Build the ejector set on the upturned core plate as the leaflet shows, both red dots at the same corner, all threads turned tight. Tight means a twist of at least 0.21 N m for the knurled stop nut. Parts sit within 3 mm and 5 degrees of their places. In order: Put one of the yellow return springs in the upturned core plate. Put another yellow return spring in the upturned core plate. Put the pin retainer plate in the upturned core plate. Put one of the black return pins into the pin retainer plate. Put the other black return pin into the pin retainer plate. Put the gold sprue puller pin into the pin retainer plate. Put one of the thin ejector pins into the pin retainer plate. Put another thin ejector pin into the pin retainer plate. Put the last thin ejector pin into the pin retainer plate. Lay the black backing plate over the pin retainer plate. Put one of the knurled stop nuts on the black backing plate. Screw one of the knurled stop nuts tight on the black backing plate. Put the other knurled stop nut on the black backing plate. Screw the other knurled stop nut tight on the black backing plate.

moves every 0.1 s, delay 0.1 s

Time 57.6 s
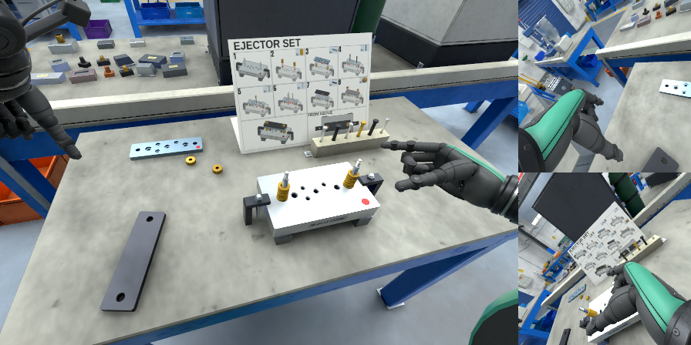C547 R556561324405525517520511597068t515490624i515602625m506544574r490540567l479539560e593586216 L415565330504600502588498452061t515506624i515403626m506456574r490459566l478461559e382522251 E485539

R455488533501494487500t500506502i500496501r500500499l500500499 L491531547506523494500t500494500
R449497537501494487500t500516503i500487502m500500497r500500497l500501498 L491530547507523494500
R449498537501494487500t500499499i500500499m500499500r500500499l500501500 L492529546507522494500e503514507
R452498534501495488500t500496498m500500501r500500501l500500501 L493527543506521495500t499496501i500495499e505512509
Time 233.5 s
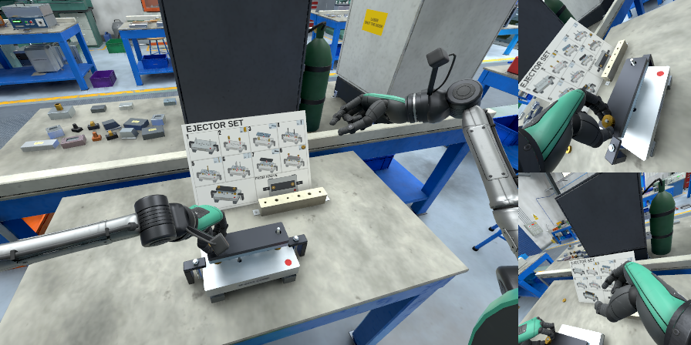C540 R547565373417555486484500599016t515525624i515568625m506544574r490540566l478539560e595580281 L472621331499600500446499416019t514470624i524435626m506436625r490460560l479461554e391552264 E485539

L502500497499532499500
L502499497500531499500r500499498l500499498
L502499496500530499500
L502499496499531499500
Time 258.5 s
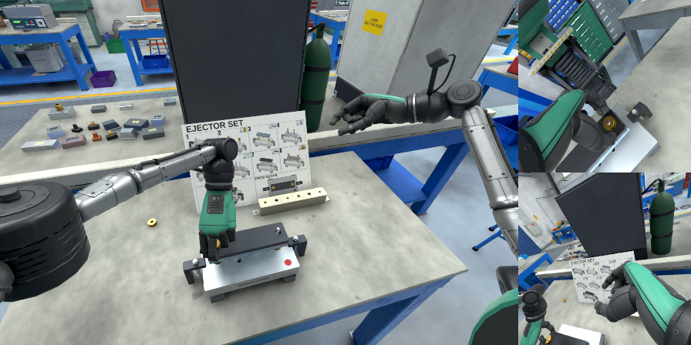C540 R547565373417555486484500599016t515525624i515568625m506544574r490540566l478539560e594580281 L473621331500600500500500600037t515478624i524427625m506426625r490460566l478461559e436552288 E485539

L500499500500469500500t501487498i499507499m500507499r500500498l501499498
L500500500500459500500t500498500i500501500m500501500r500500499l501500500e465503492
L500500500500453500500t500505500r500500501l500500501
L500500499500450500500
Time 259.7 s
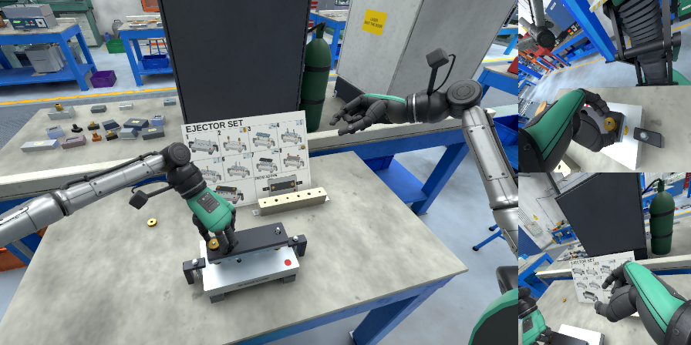C540 R547565373417555486484500599016t515525624i515568625m506544574r490540566l478539560e594580281 L473621331500600499418500557037t515479624i524427625m506427625r490460566l478461560e412556280 E485539

L501499502500503500500i500504500m500504500
Lt500497500i500504500m500504500
L501500500t499497500i500504500m500504500
Lt499502500i500504500m500504500
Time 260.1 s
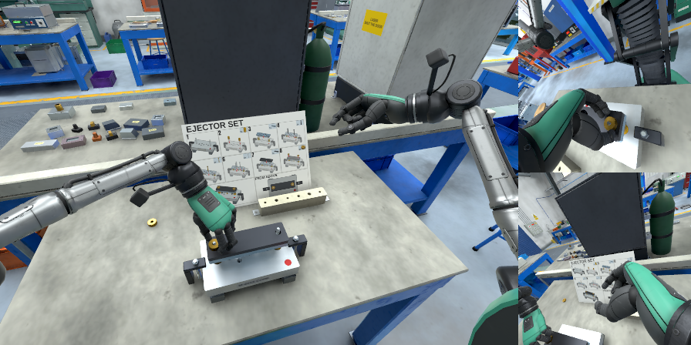C540 R547565373417555486484500599016t515525624i515568625m506544574r490540566l478539560e594580281 L473621332500600499419500559029t516477624i524432625m506432625r490460566l478461560e414556280 E485539

Li500504500m500504500
Li500504500m500504500
Li500504500m500504500
Li500505500m500504500
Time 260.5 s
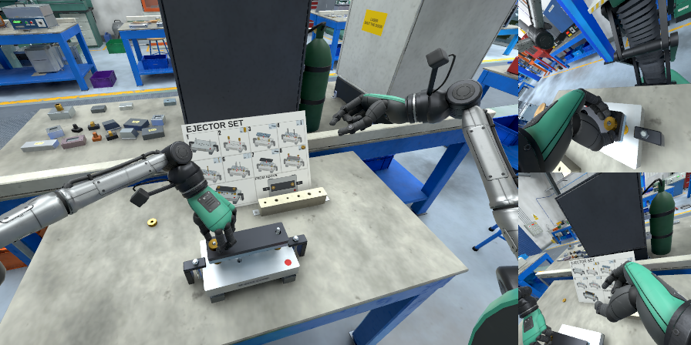C540 R547565373417555486484500599016t515525624i515568625m506544574r490540566l478539560e594580281 L473621332500600499419500559026t515478624i524437625m506437625r490460566l478461560e414556280 E485539

Li500499500m500505500
Li500499500m500505500
Lm500505500
Lt501491499i499506499m500503498r500500499l501500499
Lt501484497i499509497m499506496r500500497l501500497
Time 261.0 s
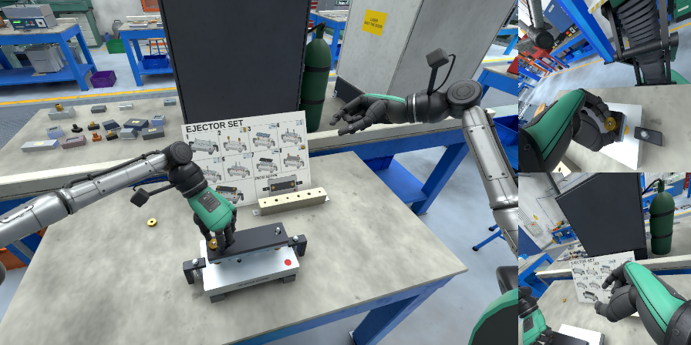C540 R547565373417555486484500599016t515525624i515568625m506544574r490540566l478539560e594580281 L473621331500600499419500559023t515478624i524438626m507442626r490460566l478461560e414556280 E485539

Lt502477494i498512496m499509494
L499500500500502500500t502479494r500500497l501500497
L499500499500508500500t502479494i498512496m500510496r500500497
L499499499500515500500i498513496r500500497l500500498
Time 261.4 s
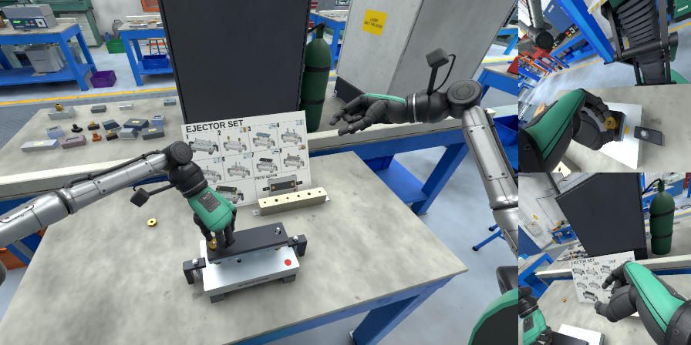C540 R547565373417555486484500599016t515525624i515568625m506544574r490540566l478539560e594580281 L473621332500600500421500561019t515475624i523439625m506443624r490460563l479461556e415556281 E485539

L498500498500519500500t502476493i498515495m499511495r500500497l500500498
L497500498500519500500t500473491i498516494m499512494r500500497l500500498e516494508
L497500498500519500500t499470490i497518493m499512494r500499497l500499498
L497500498500519501500l500499498
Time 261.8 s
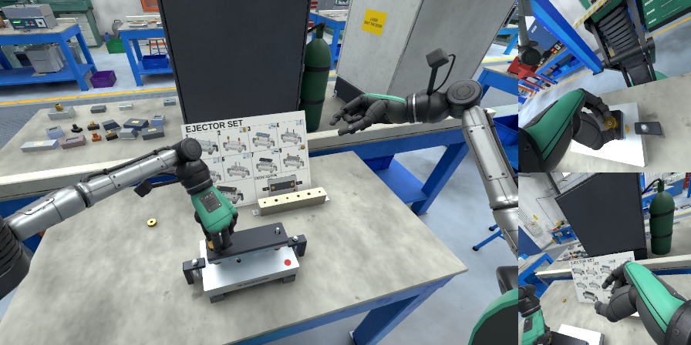C540 R547565373417555486484500599016t515525624i515568625m506544574r490540566l478539560e594580281 L473621331501600500439500579018t519475624i524439626m506444625r490460559l479461554e422555284 E485539

L496500498500519501500
L495500498499520501500t496471489r500499499l500499499
L494500498499520501500
L493500498500519501500i497520492m500509495r499499499l500499499
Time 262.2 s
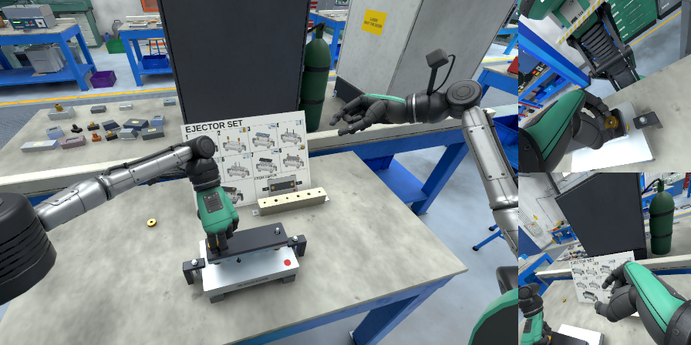C540 R546565373417554486484500599016t515525624i515568625m506544574r490540566l478539560e594580281 L473621331500600500464500593016t516473624i523438626m505446624r490459557l478459552e429554286 E485539

L493501497500519500500
L492501498499519501500t501475491i498522491r500499499
L491502499499519501500t506478492i499521493m500511495r500498499
L490503500499518501500
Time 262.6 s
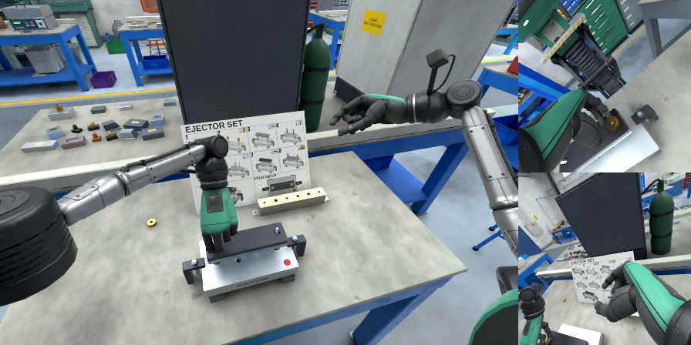C540 R546565373417554486484500599016t515525624i515568625m506544574r490540566l478539560e594580281 L473621331501600500491500600007t513466622i523439626m505449623r490458556l478458551e434553288 E485539

L491503500500512501500t505475490
Lt505479492i496516494m502506496
Lt504483494i497513495m502504497r500500501
hold
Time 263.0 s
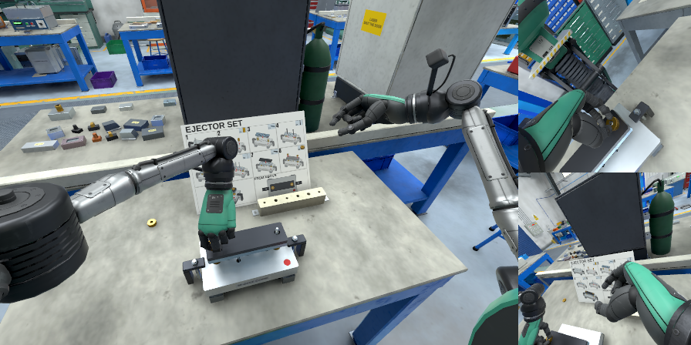C540 R546565373417554486484500599016t515525624i515568625m506544574r490540566l478539560e594580281 L473620331501600499505500600003t514466623i525444625m504451624r490457556l478458551e436552288 E485539

Lt503483495m501506496l500500501
L493505501500498501500t502491497i498505498m501499498r500501502
L494505501500497501500t501506501i499492500m501484501r500502506l501502505
L494505501500496501500t500517502i498482501m501478502r500504506l501502507
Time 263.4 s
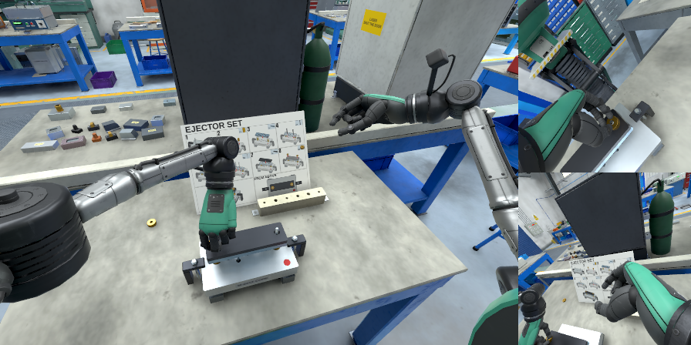C540 R546565373417554486484500599016t515525624i515568625m506544574r490540566l478539560e594580281 L473620331501600499504501600004t515465623i526443625m505449623r490458558l478459552e437553288 E485539

L494505500500496501500t501519502i498481501m501479502r500501506l500501504
L496504500501497500500t502521502i499481500m501483501r500500504l500500502
Lt504522502i500494499m500493500r500500502l500500502
Lt502510501i500499500r500500501
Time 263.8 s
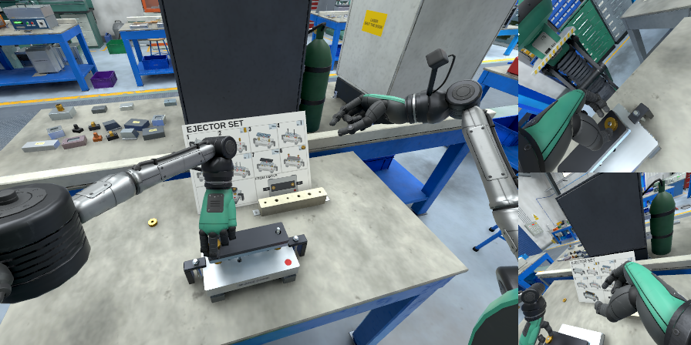C540 R547565373417555486484500599016t515525624i515568625m506544574r490540566l478539560e595580281 L472621331500600500500500600044t515483624i524422625m506425625r490460565l478460558e436553288 E485539

Lt500499500i500502500
Lt499495500
Lt499495500i500501500
L500493499e498493502
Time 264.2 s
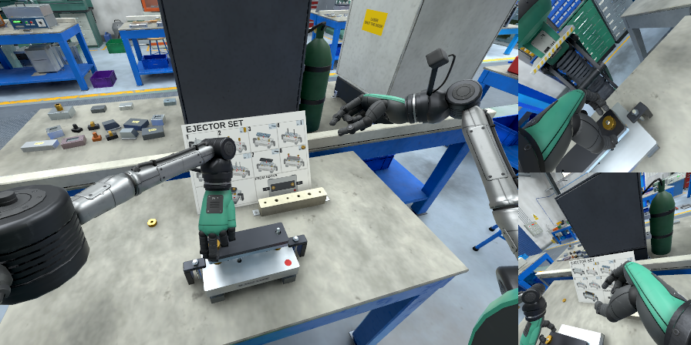C540 R547565373417555486484500599016t515525624i515568625m506544574r490540566l478539560e594580281 L472621331500600500499500600046t515484624i524423625m506424625r490460566l478461559e436553288 E485539

L500480500
L500467500
L500459500
L500466499
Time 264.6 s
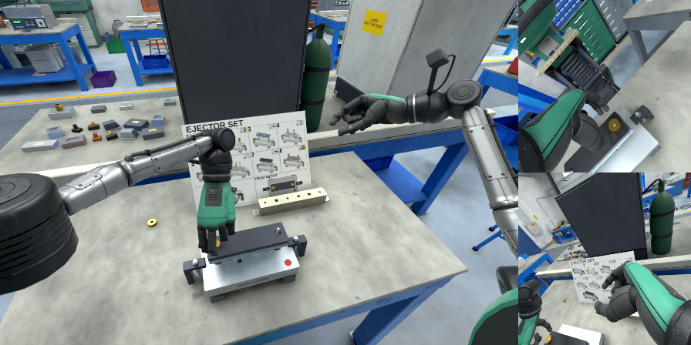C540 R547565373417555486484500599016t515525624i515568625m506544574r490540566l478539560e594580281 L473611331500600500499500600044t515483625i524423625m506424625r490460566l478461559e432547288 E485539

L500484499
L500496500
hold
hold
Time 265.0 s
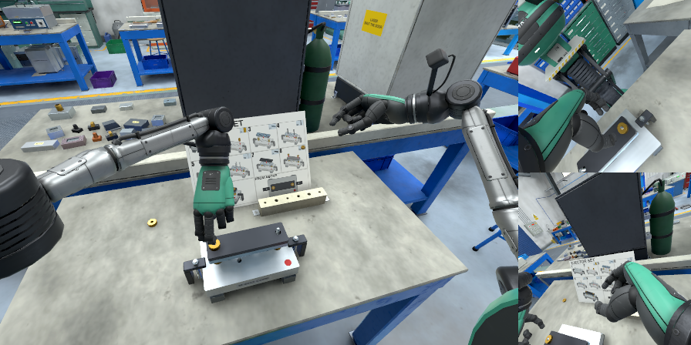C540 R547565373417555486484500599016t515525624i515568625m506544574r490540566l478539560e594580281 L473604331500600500499500600044t515483625i524423625m506424625r490460566l478461559e432545289 E485539

hold
B500500499
B500500490
B499500475
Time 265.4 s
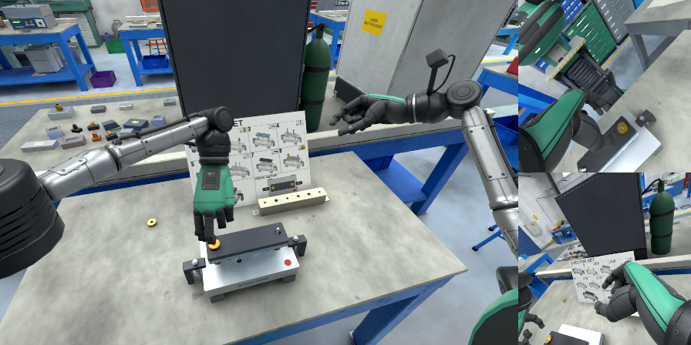C540 R547565373417555486484500599016t515525624i515568625m506544574r490540566l478539560e595580281 L473605331500600500499500600044t515483625i524423625m506424625r490460566l478461559e432545289 E485539

B498500459
L501500499 B497499446
B496499437
B496500434
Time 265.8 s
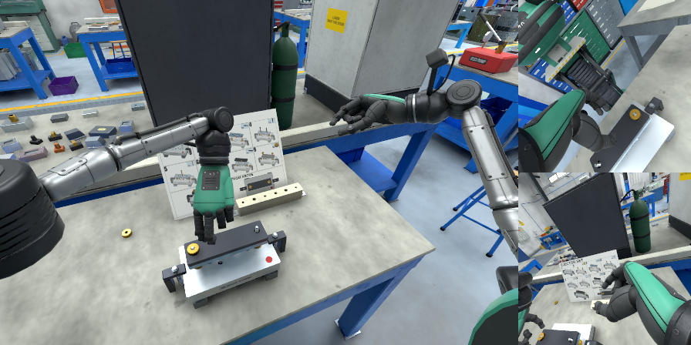C540 R547565373417555486484500599016t515525624i515568625m506544574r490540566l478539560e594580281 L472605331500600500499500600044t515483625i524423625m506424625r490460566l478461559e432545288 E485539

B497500437
B497500445
B498500458
B499500474
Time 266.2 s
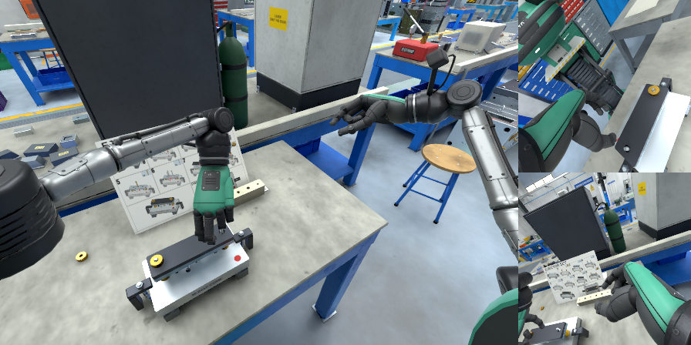C540 R547565373417555487484500599016t515525624i515568625m506544574r490540566l478539560e594580281 L472605331500600500499500600044t515483625i524423625m506424625r490460566l478461559e432545289 E485539

hold
hold
hold
hold
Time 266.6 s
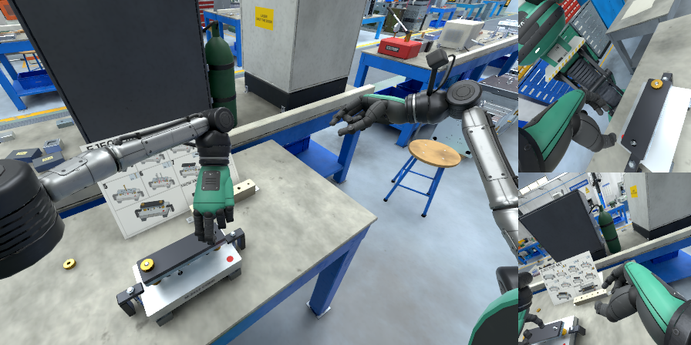C540 R547565373417555486484500599016t515525624i515568625m506544574r490540566l478539560e594580281 L472605331500600500499500600044t515483625i524423625m506424625r490460566l478461559e432545288 E485539

hold
hold
L482505501500488500500
L464511502500475500500
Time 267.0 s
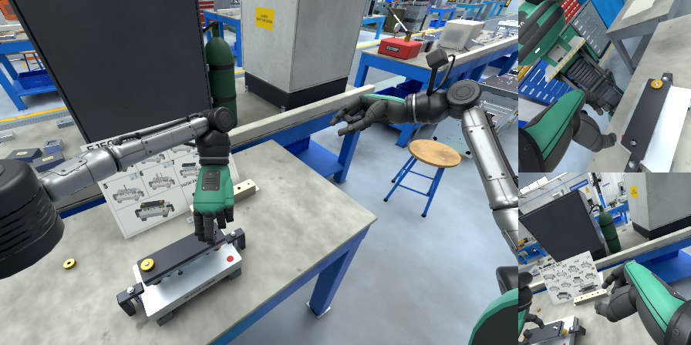C540 R546565373417554486484500599016t515525624i515568625m506544574r490540566l478539560e594580281 L470605331500600500493500600044t515483625i524423625m506424625r490460566l478461559e428546288 E485539

L456513502500470500500
L456513502500470500500
L457512502500470499500e461505482
L459512501500470500500
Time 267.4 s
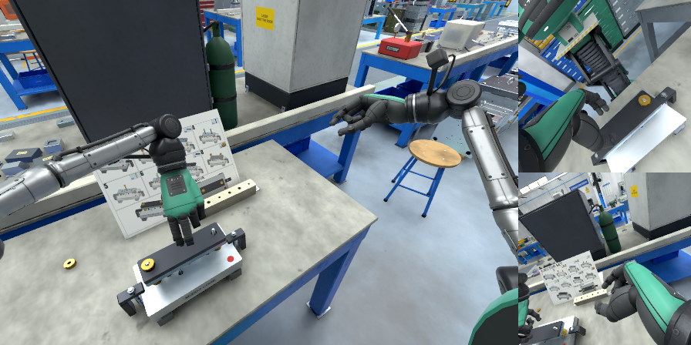C540 R547565373417555486484500599016t515525624i515568625m506544574r490540566l478539560e595580281 L451611332500600500450501586044t515483625i524423625m506424625r490460566l478461559e412550281 E485539

L459512502500470500500
L458512502501470500500
L457513502501470500500
L458513502500471500500
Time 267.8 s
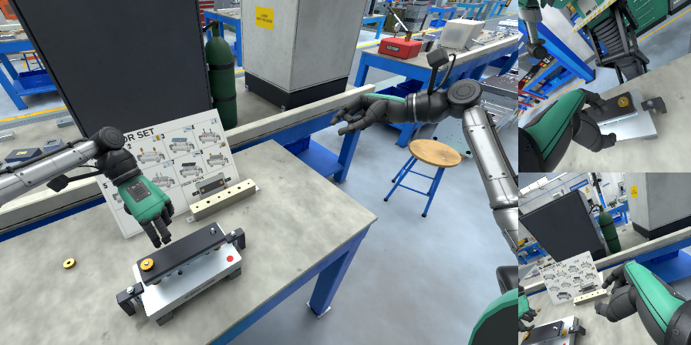C540 R547565373417555486484500599016t515525624i515568625m506544574r490540566l478539560e594580281 L433617333500600500417500555044t515483625i524423625m506424625r490460566l478461559e398552271 E485539

L458513502500471500500e478502478
L458512502500470500500e479501477
L458512502501470500500e480501477
L458513502501471500500
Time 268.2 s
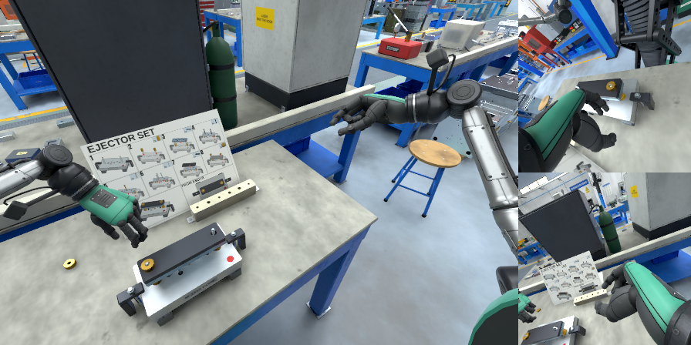C540 R547565373417555486484500599016t515525624i515568625m506544574r490540566l478539560e594580281 L414622335500600500401500514044t515483625i524423625m506424625r490460566l478461559e389554262 E485539

L458513502500471500500
L459512502500470500500
L459512502501470500500
L459512502501471500500
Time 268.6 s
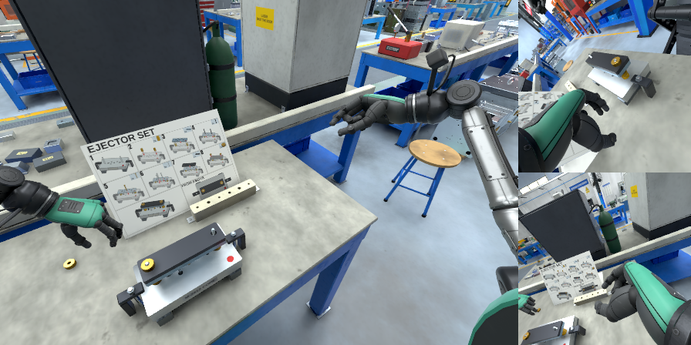C540 R547565373417555486484500599016t515525624i515568625m506544574r490540566l478539560e594580281 L396628336500600500405500469044t515483625i524423625m506424625r490460566l478461559e383555253 E485539

L458513502500471500500
L458513503500470500500
L458513503501470501500e494500489
L460514502501471501500
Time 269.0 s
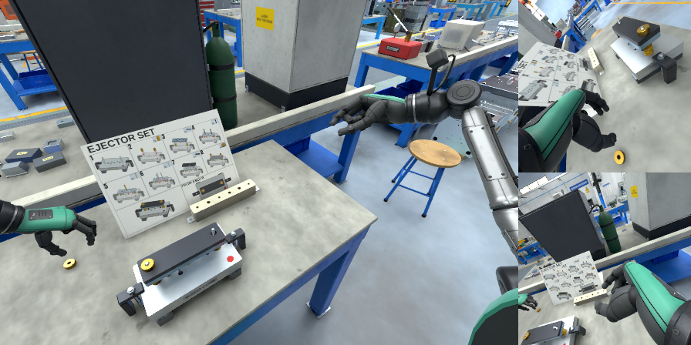C540 R547565373417555486484500599016t515525624i515568625m506544574r490540566l478539560e594580281 L378634337501600500428500431044t515483625i524423625m506424625r490460566l478461559e381557248 E485539

L465522501500472501500
L475528502500475500500
L487520502501484500500
L496508501501494501500
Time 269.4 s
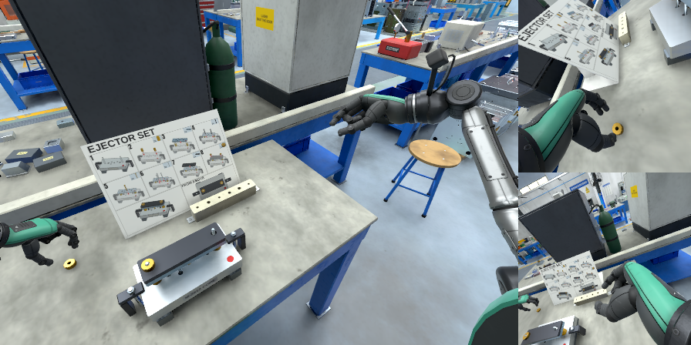C540 R547565373417555486484500599016t515525624i515568625m506544574r490540566l478539560e595580281 L366643337501600500456500410044t515483625i524424625m506424625r490460566l478461559e382560247 E485539

L500502500500499501500
L501500500
hold
hold
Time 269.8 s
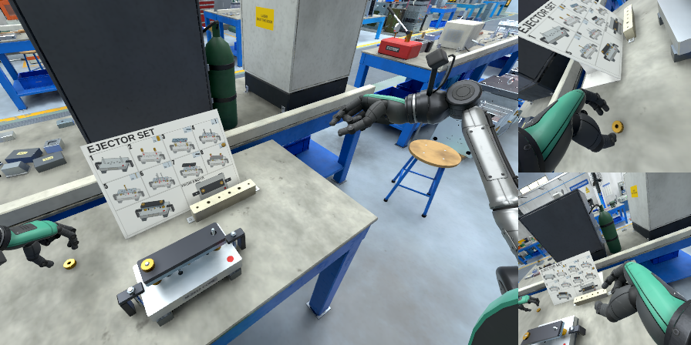C540 R547565373417555486484500599016t515525624i515568625m506544574r490540566l478539560e594580281 L366643337500600500457500410044t515483625i524424625m506424625r490460566l478461559e382560247 E485539

hold
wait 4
L500510501
L500520501
L501524501
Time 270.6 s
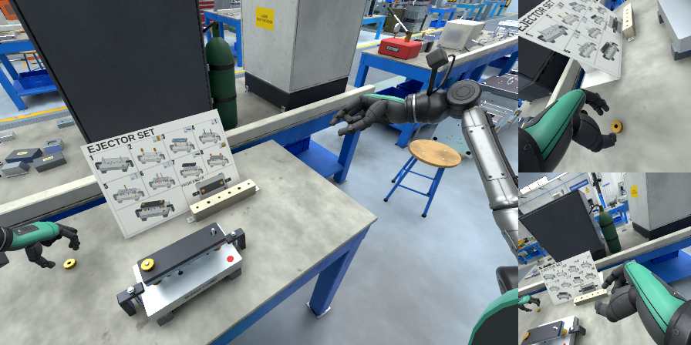C540 R547565373417555486484500599016t515525624i515568625m506544574r490540566l478539560e594580281 L366648338500600500457500410044t515483625i524424625m506424625r490460566l478461559e384563249 E485539

L500521501
L500515501
L500509500
L500504500
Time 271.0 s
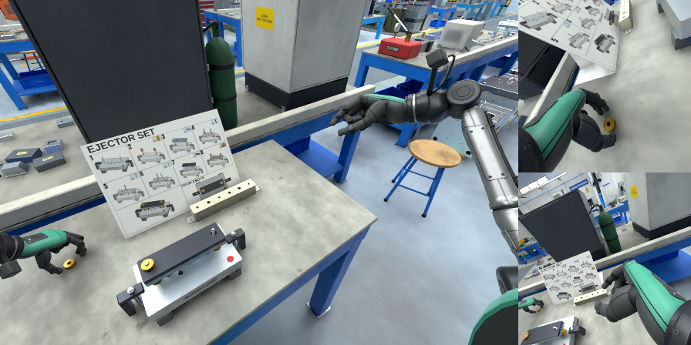C540 R547565373417555486484500599016t515525624i515568625m506544574r490540566l478539560e594580281 L366655338500600500457500410044t515483625i524424625m506424625r490460566l478461559e389567254 E485539

L500501500
hold
hold
Lt500495500i500505500m500505500
hold
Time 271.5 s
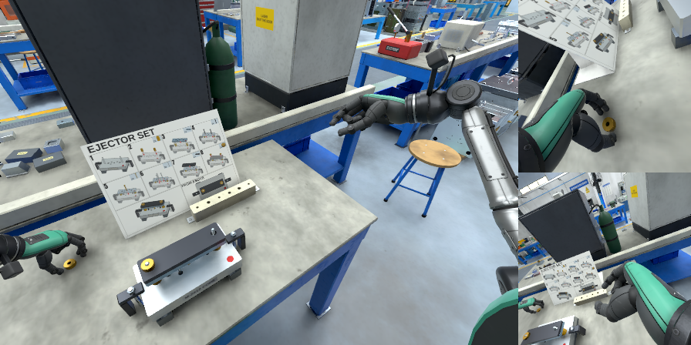C540 R547565373417555486484500599016t515525624i515568625m506544574r490540566l478539560e594580281 L366655338500600500457500410043t515483625i524425625m506425625r490460566l478461559e389567254 E485539

Li500505500m500505500
Lt500495500i500505500m500505500
Lt500495500i500505500m500505500
Lt500494500i500505500m500505500
